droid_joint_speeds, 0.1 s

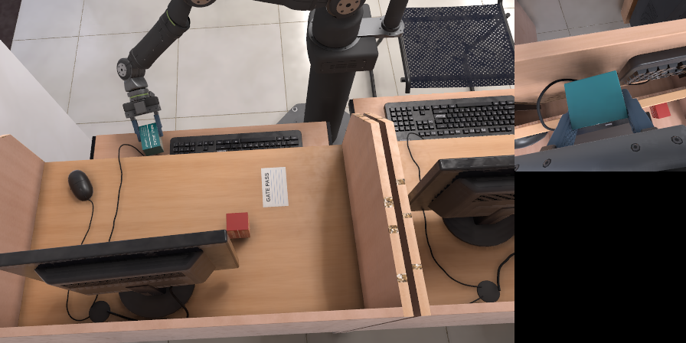R joints -8 78 55 63 71 51, 651 282 722, -18 83 -54, -98 -21 0, 60. Camera 274 949 1951, 2 -39 -92, -100 5 -4

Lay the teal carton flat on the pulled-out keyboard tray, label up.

[0.00, 0.17, -0.13, 0.01, -0.02, -0.03, 0.48]
